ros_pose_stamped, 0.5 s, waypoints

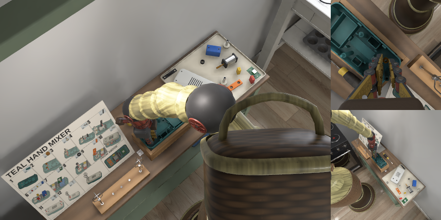R 436 243 112, -5 -12 -99, -92 39 -1, 13. Base. Camera -38 339 1439, 39 -13 -91, -33 -94 -1
pose: {position: {x: 0.4361, y: 0.2427, z: 0.1117}, orientation: {x: 0.551, y: -0.832, z: 0.039, w: 0.054}}
gripper: {position: 0.0130}
base: {forward: 0.0000, left: 0.0000, turn_left: 0.000}

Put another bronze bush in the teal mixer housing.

pose: {position: {x: 0.4361, y: 0.2427, z: 0.1037}, orientation: {x: 0.552, y: -0.832, z: 0.038, w: 0.051}}
gripper: {position: 0.0090}
base: {forward: 0.0006, left: -0.0002, turn_left: 0.000}
